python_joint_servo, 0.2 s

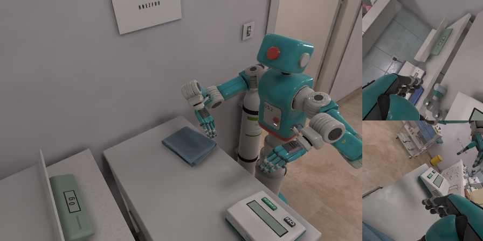R joints 80 13 -27 72 77 -111 -43, 399 -49 988, 0 0 -100, -2 100 0, 63, tips 10 -8 81, 14 69 82, 3 70 83, -8 70 80, -19 69 68. L joints 79 66 -33 99 79 -76 9, 412 250 1063, 32 -11 -94, -90 28 -34, 63, tips 10 8 81, 14 -69 82, 3 -70 83, -8 -70 80, -19 -69 68. Torso joints 293. Camera 821 489 1573, -39 -68 -62, -83 55 -8
right.servo_j([1.388, 0.229, -0.467, 1.253, 1.350, -1.929, -0.753])
right.gripper.move(0.063)
right.move_thumb(0.010, -0.008, 0.081)
right.move_index(0.014, 0.069, 0.082)
right.move_middle(0.003, 0.070, 0.083)
right.move_ring(-0.008, 0.070, 0.080)
right.move_little(-0.019, 0.069, 0.068)
left.servo_j([1.381, 1.156, -0.568, 1.729, 1.378, -1.320, 0.158])
left.gripper.move(0.063)
left.move_thumb(0.010, 0.008, 0.081)
left.move_index(0.014, -0.069, 0.082)
left.move_middle(0.003, -0.070, 0.083)
left.move_ring(-0.008, -0.070, 0.080)
left.move_little(-0.019, -0.069, 0.068)
torso.move(0.293)

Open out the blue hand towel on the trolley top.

right.servo_j([1.408, 0.230, -0.463, 1.269, 1.360, -1.940, -0.731])
left.servo_j([1.417, 1.153, -0.569, 1.728, 1.381, -1.342, 0.164])
torso.move(0.272)
